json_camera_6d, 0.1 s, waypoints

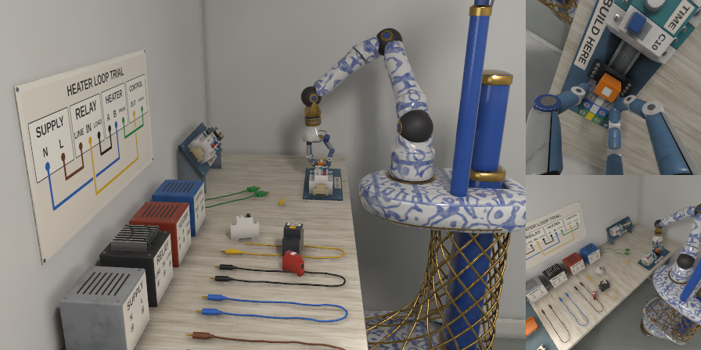R 198 -44 1947, 10 94 33, -99 6 12, 24, tips 0 -45 148, 5 6 142, -5 5 142. Base. Camera 647, -1 -95 -32
{"arm": {"position": [0.198, -0.044, 1.947], "rotation": [-0.089, 0.337, -0.937, -0.991, 0.063, 0.116], "gripper": 0.024, "thumb": [0.000, -0.045, 0.148], "index": [0.005, 0.006, 0.142], "middle": [-0.005, 0.005, 0.142]}, "base": [0.000, 0.000, 0.000]}

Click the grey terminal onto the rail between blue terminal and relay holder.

{"arm": {"position": [0.198, -0.046, 1.946], "rotation": [-0.090, 0.337, -0.937, -0.992, 0.056, 0.115], "gripper": 0.010, "thumb": [0.000, -0.021, 0.143], "index": [-0.012, -0.008, 0.128], "middle": [0.011, -0.009, 0.127]}, "base": [0.000, -0.001, 0.000]}
